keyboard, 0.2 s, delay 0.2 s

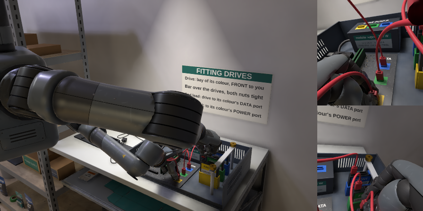R 154 492 848, -8 94 33, 96 -2 29, 0, tips 14 40 122, 24 55 126, 6 46 121, -13 42 57. L 49 601 858, 38 92 1, -1 2 -100, 0, tips 16 -40 122, 24 -56 126, 6 -43 121, -14 -42 56. Base. Camera 636, -1 34 94, 100 3 0

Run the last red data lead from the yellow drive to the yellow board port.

L> d2 r10 w1
